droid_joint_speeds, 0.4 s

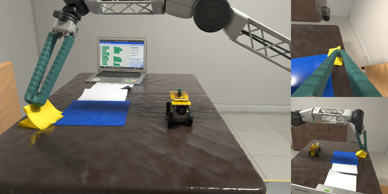R joints 7 58 32 34 78 94, 1302 67 85, 27 52 -81, 95 -30 13, 1. Torso joints 169. Camera 884 867 368, 3 -95 -32, -100 -4 1

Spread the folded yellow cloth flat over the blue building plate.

[0.04, -0.11, 0.11, 0.10, -0.23, -0.43, 1.00, 0.000]
